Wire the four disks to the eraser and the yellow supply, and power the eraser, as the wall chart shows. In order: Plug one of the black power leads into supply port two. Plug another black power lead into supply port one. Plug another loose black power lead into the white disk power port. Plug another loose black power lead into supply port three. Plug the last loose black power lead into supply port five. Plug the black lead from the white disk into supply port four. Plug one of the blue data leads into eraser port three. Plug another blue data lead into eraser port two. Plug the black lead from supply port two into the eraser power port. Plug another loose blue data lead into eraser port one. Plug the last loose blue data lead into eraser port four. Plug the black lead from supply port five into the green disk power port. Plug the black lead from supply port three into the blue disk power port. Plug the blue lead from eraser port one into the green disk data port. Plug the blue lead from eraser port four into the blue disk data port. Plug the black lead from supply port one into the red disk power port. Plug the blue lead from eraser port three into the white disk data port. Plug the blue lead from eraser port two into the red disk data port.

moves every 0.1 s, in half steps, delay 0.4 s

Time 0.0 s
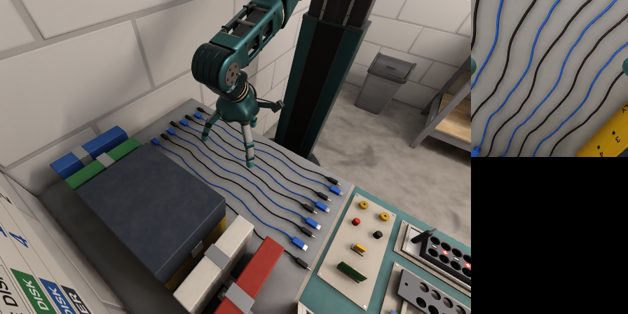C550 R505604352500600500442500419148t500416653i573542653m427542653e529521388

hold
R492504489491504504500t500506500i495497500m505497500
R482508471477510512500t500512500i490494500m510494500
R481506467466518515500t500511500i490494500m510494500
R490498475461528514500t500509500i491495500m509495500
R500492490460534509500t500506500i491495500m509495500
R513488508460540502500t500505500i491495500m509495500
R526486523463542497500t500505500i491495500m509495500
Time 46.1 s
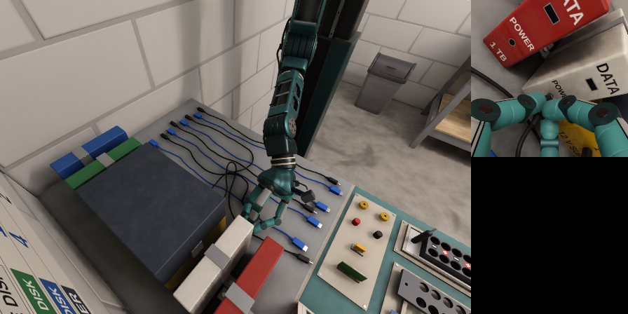C550 R514623301445543429418456536001t500487652i501500646m488507651e547568409

R485496489481502472500t500519489m521483484
R487496485493500493500i491494493m521483484
R490496482508500514500i491494493m521483484
R490496482510500518500i491494493m521483484
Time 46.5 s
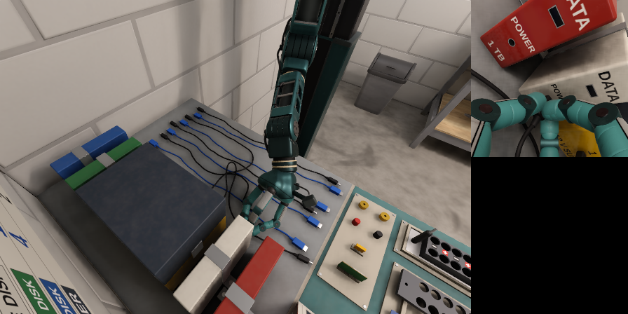C550 R514623300445543429418455536001t500487651i501500645m489507651e547568408

R490496482504502509500i491494493m521483484
R489496484i491494493m521483484
Ri491494493m521482484
R490496485t500514492i493495495m516487489
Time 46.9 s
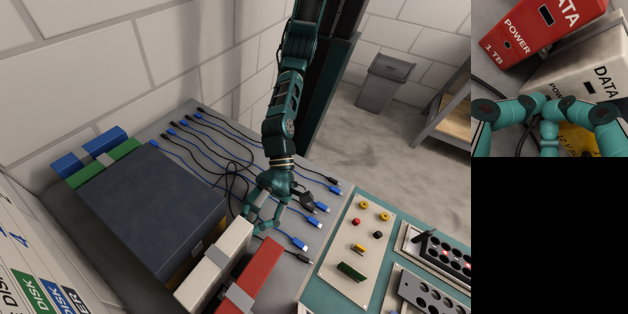C550 R514623300446543428417457537001t500487651i500500645m489507651e547568408

R495498493t500505498i498498499m506495497
R501500502t500499500i501500500m499500500
R503500505t500499500i501501500
R505498507t500499500i502501500m499501500
R509496513t500498499i503502500m499501499
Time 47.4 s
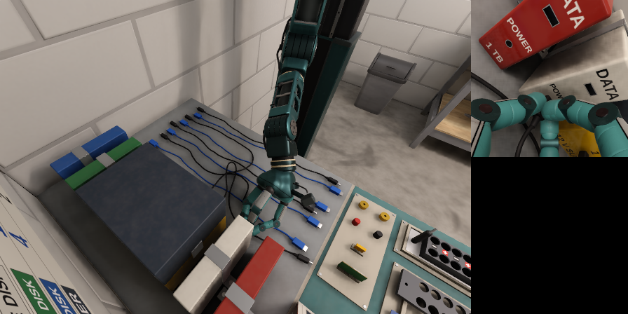C550 R514623300444543429418456537001t500487651i500500645m488507651e547568407

R517492520t500498499m498501499
R523480530t500498499
R526472533500498500500t500499500i504503502m499501500
R523478533503494500500t500499501i508505505m499501501
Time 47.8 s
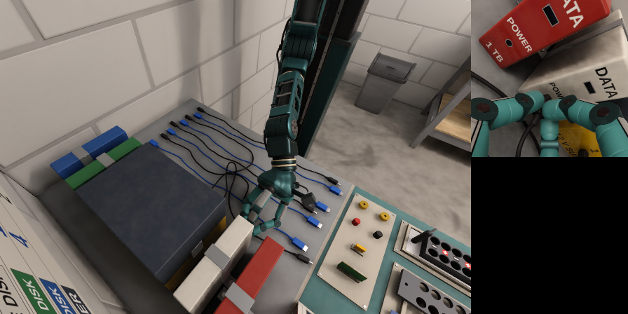C550 R514622301444542429419455538005t500485652i501501645m487508652e547568409

R522488528507486500500t500499501i510506505
R530494535513474498500t500499501i509505505m499501502
R540496547518462497500
R551496559520452498500i503502502
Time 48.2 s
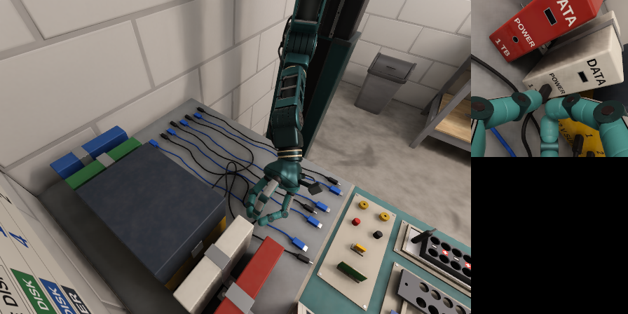C550 R518619306444543429418455537010t500482651i504502646m485509651e549569416

R559498566522446497500i502501501
R561504570521444495500
R561510570518444495500
R564512570515444494500
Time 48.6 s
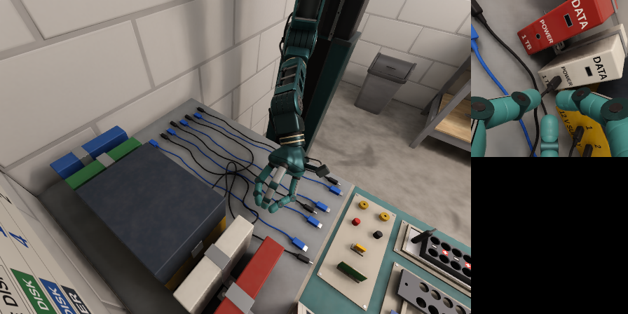C550 R525617314457549424413454519020t500481652i515508651m484510652e551569424

R565510572515442494500
R565508572511440495500
R565506572507440495500
R566508566504442495500
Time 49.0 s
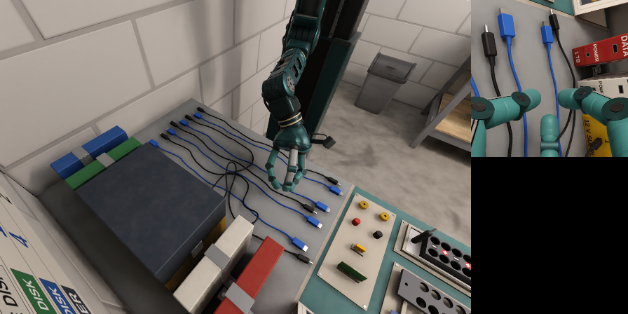C550 R538618328489561421413456478021t500481652i516509652m484510653e555568430

R562510557502444496500
R556516534500448497500
R547520511499454498500
R533518494498468501500
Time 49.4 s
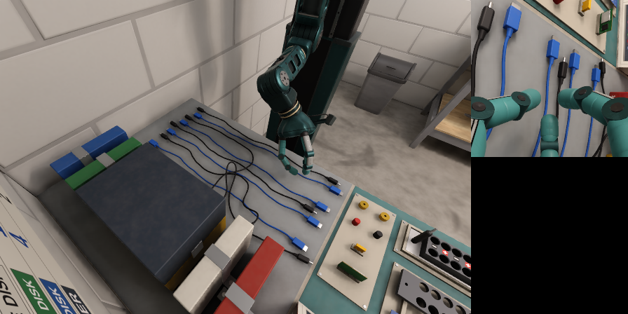C550 R553619343523566429429462441021t500481652i516509652m484510653e557567432

R521514488498480501500
R509508491500490500500
R502502496
R500500500500500500500
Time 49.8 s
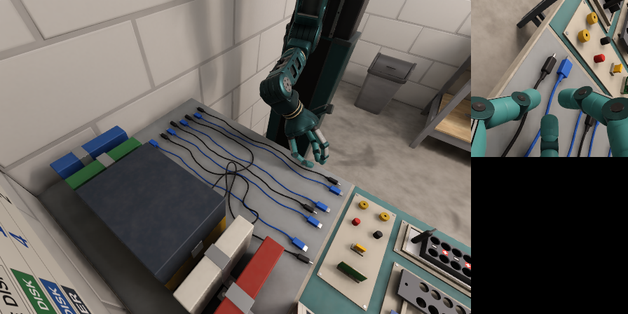C550 R565622351549566442454463419021t500481652i516509652m484510653e555568430

hold
R502502499
R508506490
R516510481
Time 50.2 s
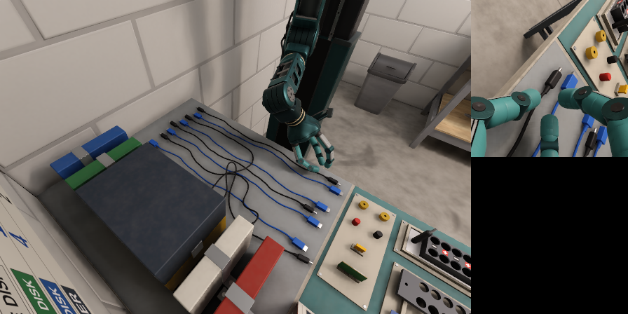C550 R568624350554565447462462416021t500481652i516509652m484510653e553568427

R525512473500498500500
R530516469
R528516471
R524516476
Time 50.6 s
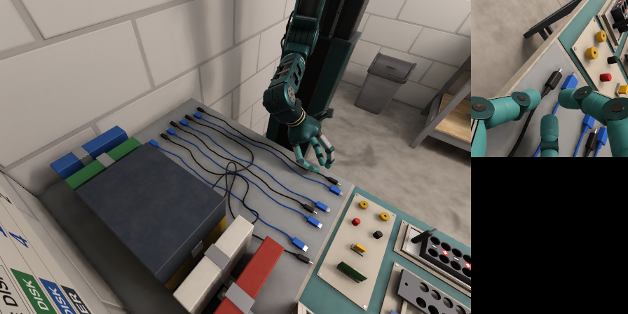C550 R569625349554565446462462416021t500481652i516509652m484510653e553568426

R515514487
R508512494
Rt500499500
R502506499
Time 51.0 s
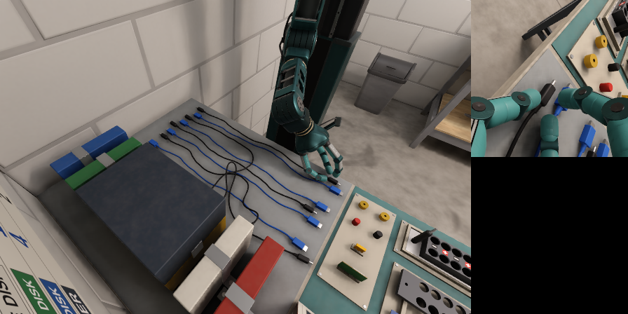C550 R574628343554565447463462415021t500481652i516509652m484510653e550569422

Rt500504501i496498500m505497500
Rt500503501
Rt500504501i496498500
Rt500502499i497498499m504498498
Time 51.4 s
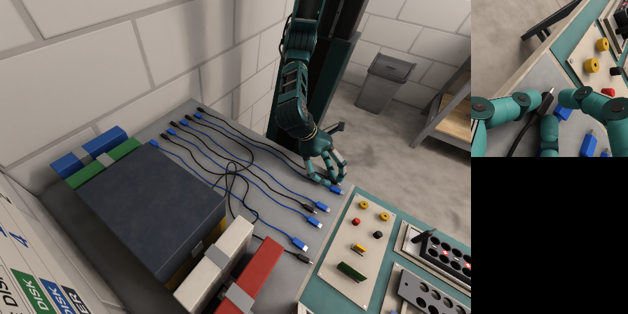C550 R576629342554565447462462415020t500482652i516509652m484510653e550569420

Rt500506497i492496496m509495495
Rt500510495i488493493m514492492
Rt500510495i489493493m514492492
Ri493496496
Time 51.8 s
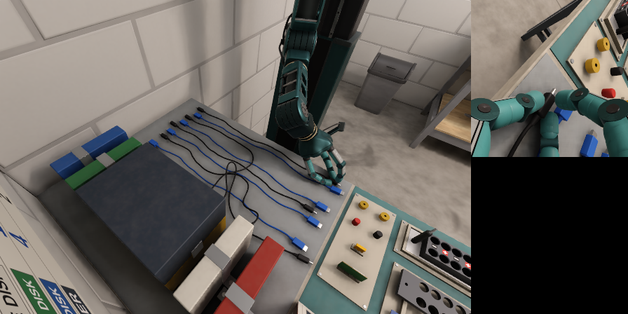C550 R576630342554565447463462415014t500485652i513507652m486508653e550569420

hold
hold
R500492500
R496482501500504500500
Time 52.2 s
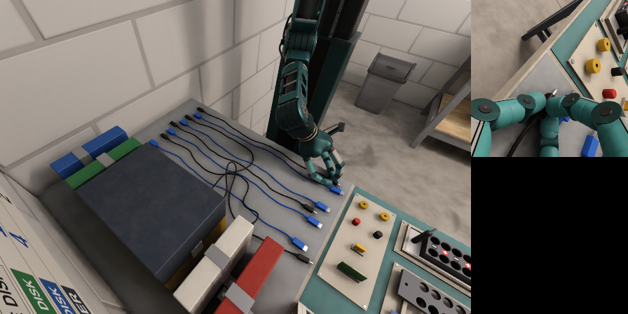C550 R577630342554565447463462415004t500487652i503502647m488507652e550569420

R477472499500514500500t500508497i499500500m512493494
R452466502500526500500t500506497i501501501m510494495
R418470501500540500500
R392480502500550500500t500507497
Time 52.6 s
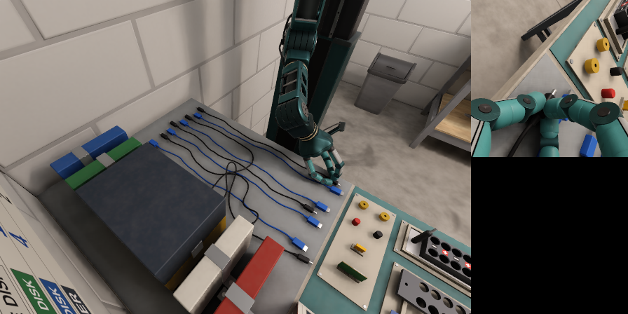C550 R576629341554565447462462415003t500487652i502501647m488507652e550569420

R374490500500556500500t500509496i499499499m512493493
R367494498500560500500t500510496i497499499m513493493
R364494497500562500500t500510495i497498498m514492492
R365492499501562502500
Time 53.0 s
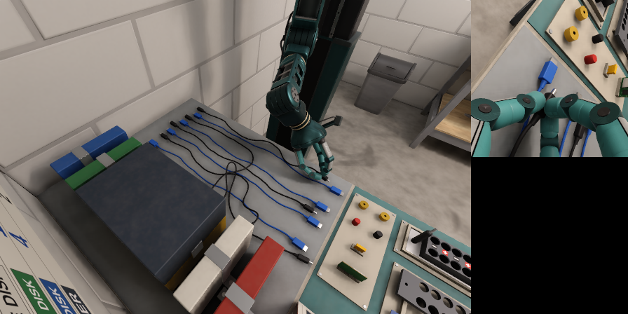C550 R564623341541565437445462425004t500486652i503502647m488507652e552569425

R364486500501562502500
R364484500501562502500i498499499
R364484497498562501500
R366490496498562501500
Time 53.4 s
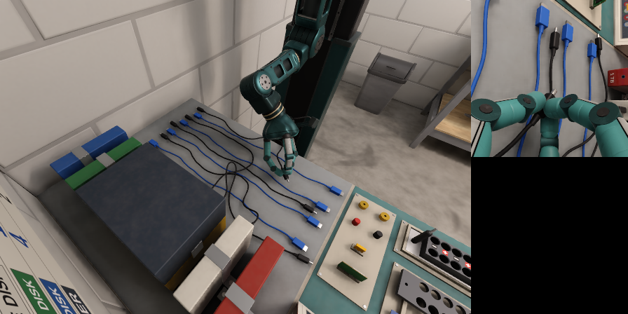C550 R536621341513565425419463454003t500487652i502501647m488507652e556568426

R371504490501560502500
R380516481501558502500
R403522473500550500500
R428522467500538500500
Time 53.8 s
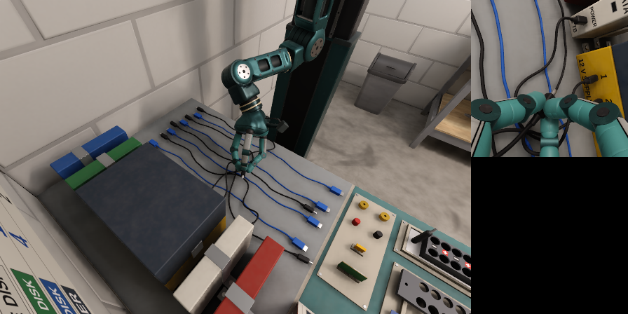C550 R507618341480565427407463492003t500487652i502501647m488507652e555569422

R458516471501522502500
R481510479
R496504491500502500500t500508496i499500500m512493494
Rt500507497i501501501m510494495
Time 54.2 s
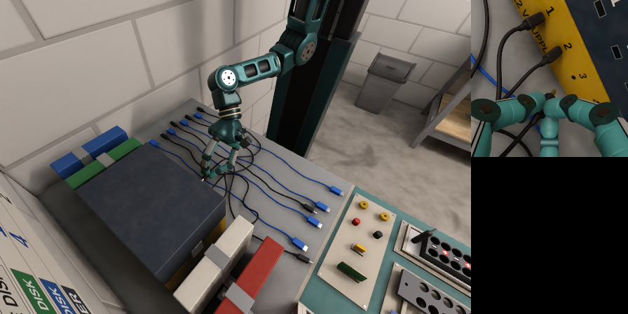C550 R484621337455566440411463527003t500487652i502501647m488507652e548569416

R500500500
hold
Rt500505498i503502502m508496497
R499500498t500504498i504502502m506497497
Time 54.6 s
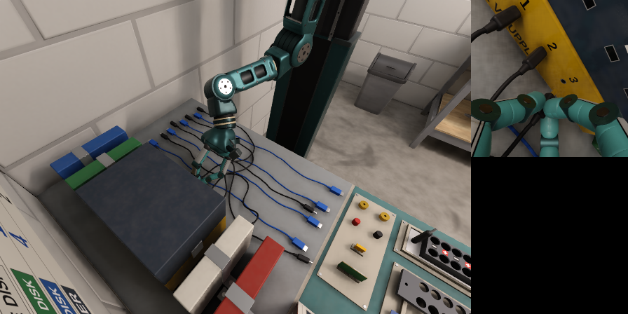C550 R480623333450566443413463533003t500487652i502501647m488507652e544569413

R495498493i504502502
R490496490
R489498488i502501501m505497497
R492500489i501500500m506496497
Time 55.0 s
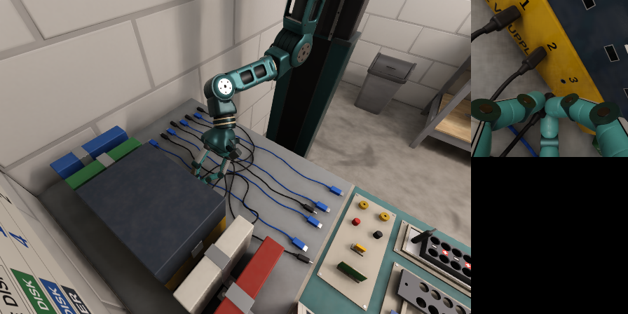C550 R480623333450566443413463533005t500486652i504502649m488507653e543568413

R493500490t500505498i499500500m507496497
R495498493
R497498495
R497500495
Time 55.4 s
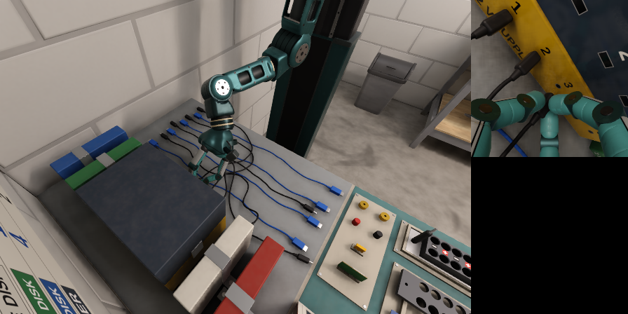C550 R478623331450566443413463533008t500486652i507504650m488507653e542568411

Ri499500499m508496496
Rt500506498i498499499m509495496
Rt500507497i498499498m509494495
Rt500508496i497498498m510494494
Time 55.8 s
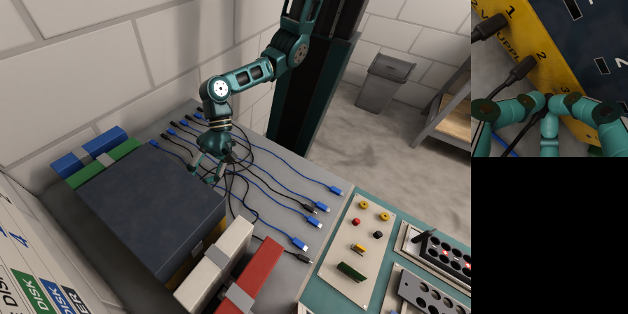C550 R477623330450566443413463533007t500486652i507504650m488507653e540568410

R498498497497500502500m511493494
R498500501488496511500i498499499
R500502503476494522500t500509496i497498498m513492493
R502506503469492526500t500510495i496498498m514492492
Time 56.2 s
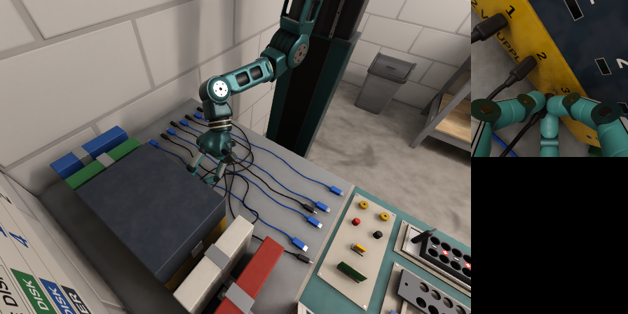C550 R477623330451566443413463533006t500486652i505503649m488507653e540568410

R501504502468494520500t500511495i496498498
R494502499473496499500t500509496i499500500m512493494
R491500497481498487500t500511495i498499499m514492492
R490498490496500498500
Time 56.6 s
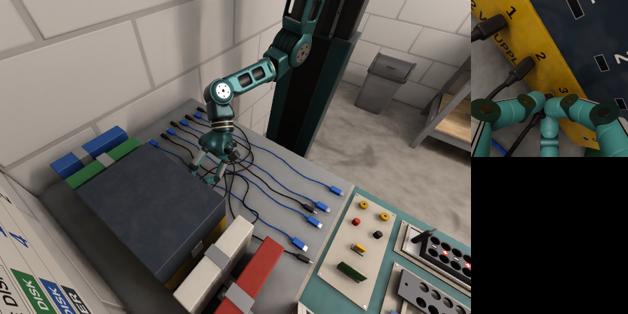C550 R477623330447554435416458534003t500487652i502501647m488507652e543568412

R492498486513500518500t500513493i496498497m517490490
R496498483522500531500t500515492i494496495m519489488
R495498486519500528500t500517491i492495494m521487486
R493498490503500505500t500519489i490494492m524486483
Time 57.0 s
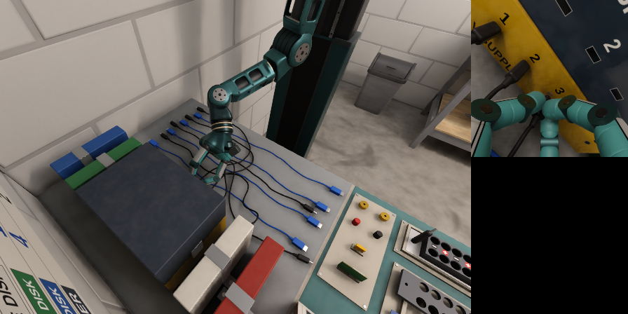C550 R476623330448543426415464539002t500487652i501501647m488507652e543568414

R487498492487500482500t500521488i488493490m526485481
R485498493479500470500
R487498492482500474500
R490498490497500495500
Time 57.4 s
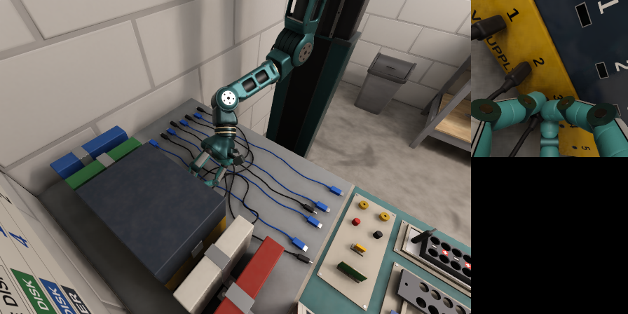C550 R476623328441542431423446534001t500487652i500500645m489507652e544569414

R492498486509500516500
R492498486510500518500
hold
hold
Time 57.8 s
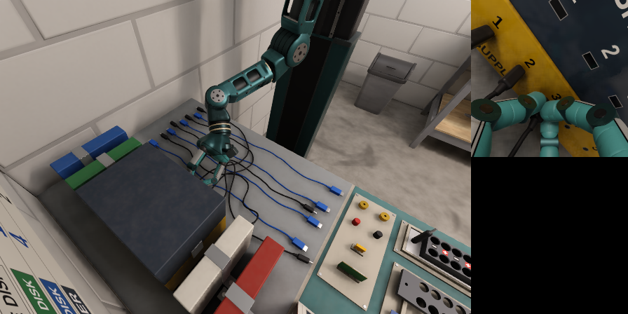C550 R475623328448543426415465539001t500487652i499500645m489506652e541568412

R490498490t500520489i489494492m525486483
R497498495t500510495i495497496m513493493
R501500502t500499500i500500499m501500500
R503498505i501501500m499500500
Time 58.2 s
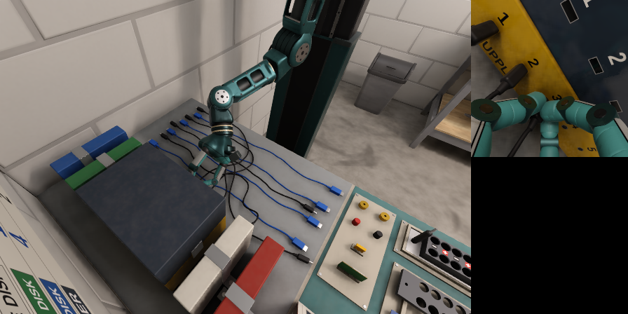C550 R475623328445543428418456537001t500487652i499499645m489507652e542568413

R506498508t500499500i502501500m499501500
R511496512t500499499i503502500m499501499
R517490520t500497499i503502500m498501499
R522480528t500495500i510506504m496502500
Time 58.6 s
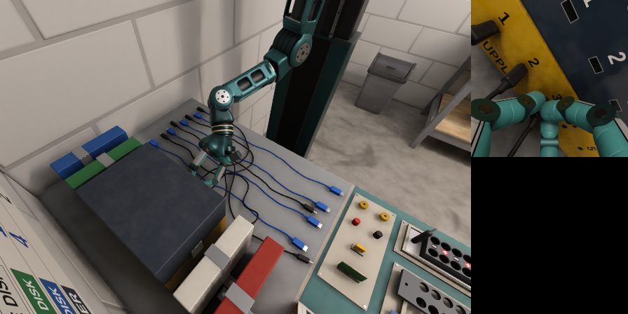C550 R476623328445542428418455537003t500486652i499500645m488507652e543568413

R526472533t500497500i510506505m497502500
R528478527503494500500t500499501i510506506
R531490517504484502500i508504504
R545496515506472501500
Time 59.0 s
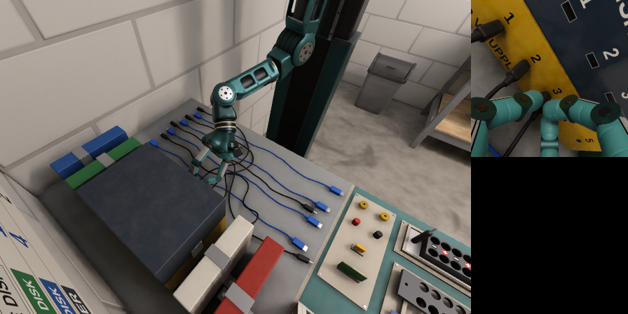C550 R478621331445542428418455537007t500483652i502501645m486508652e546569415

R561498518507460500500i504502501
R575496516510450500500i502501501
R581496512511446502500
R584498498513444501500
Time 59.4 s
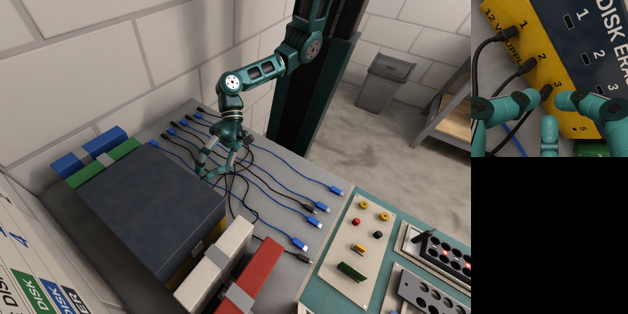C550 R484617336450543425416454530020t500481653i514508651m483510652e552569419

R585500482513442501500
R584504473513442501500
R585510472513442501500
R586512477512442499500
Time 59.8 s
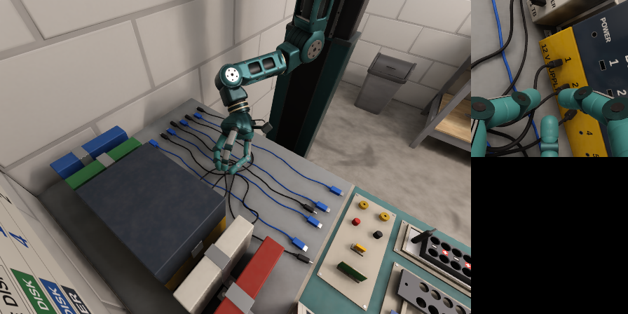C550 R501617339477549416412453496022t500481653i516509652m483510652e554569420

R587510481512442499500
R586510484513444501500
R582512484513446501500
R571514480510450500500
